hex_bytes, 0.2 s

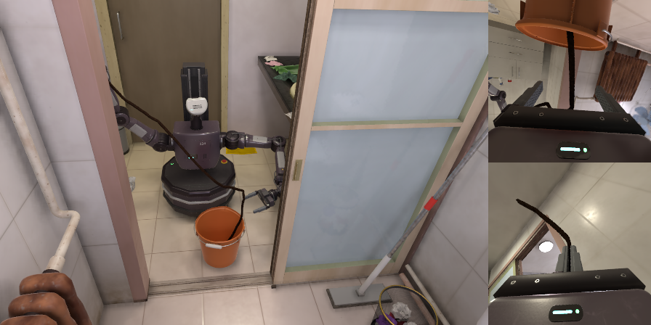R -706 298 1388, 3 -82 -57, -68 40 -61, 4. L 87 1183 1321, -89 14 -43, 44 9 -89, 104. Camera 1556, 2 56 83, 100 -4 0

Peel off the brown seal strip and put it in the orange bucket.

800800800800800800FF08008008008008008000CF
